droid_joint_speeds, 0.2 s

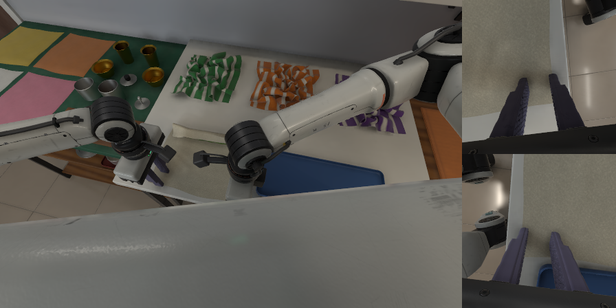R joints 80 21 -110 121 -110 75 34, 287 -49 803, 0 0 -100, 94 -33 0, 32. L joints 64 46 -88 118 66 -84 -36, 360 170 803, 0 0 -100, -94 33 0, 30. Torso joints 378. Base. Head -6 62. Camera 133 -7 1327, 47 -5 -88, -10 -99 0

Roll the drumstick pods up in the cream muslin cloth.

[0.00, 0.01, 0.01, -0.01, 0.01, -0.01, -0.02, 0.83, 0.00, 0.00, 0.00, 0.01, 0.00, 0.00, 0.00, 0.84, -0.001, 0.000, 0.000, 0.00, 0.00, 0.00]
